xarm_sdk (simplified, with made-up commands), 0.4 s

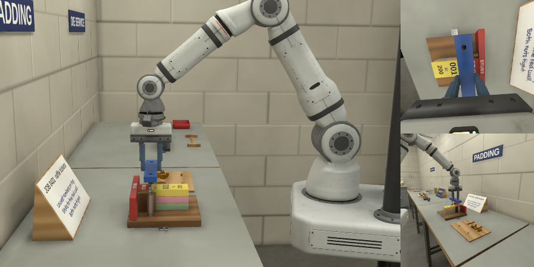R 561 97 137, 0 0 -100, 96 26 1, 34. Base. Camera 187 1342 502, 18 -96 -20, -98 -19 1
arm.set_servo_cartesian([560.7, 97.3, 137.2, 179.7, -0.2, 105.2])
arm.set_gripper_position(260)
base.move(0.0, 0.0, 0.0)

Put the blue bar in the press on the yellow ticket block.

arm.set_servo_cartesian([562.3, 97.9, 115.0, 179.5, -0.2, 105.3])
arm.set_gripper_position(0)
base.move(0.1, 0.0, 0.0)
